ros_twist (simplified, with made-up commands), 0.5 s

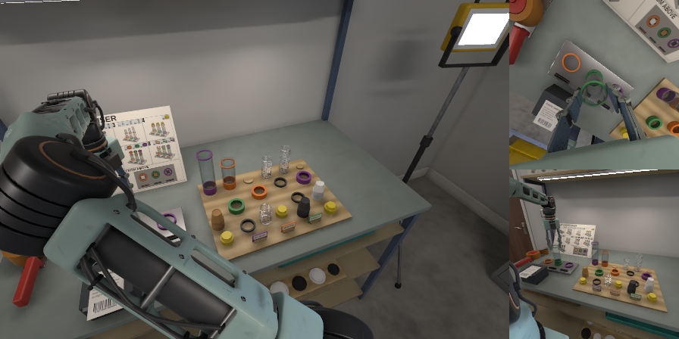R 577 287 175, 1 1 -100, 77 -64 0, 55. Base. Camera -1 104 691, 71 -27 -65, -36 -93 0

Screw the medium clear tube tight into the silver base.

twist: {linear: {x: -0.001, y: -0.002, z: 0.000}, angular: {x: 0.00, y: 0.01, z: -0.33}}
gripper: {position: 0.066}
cmd_vel: {linear: {x: 0.000, y: 0.000}, angular: {z: 0.000}}
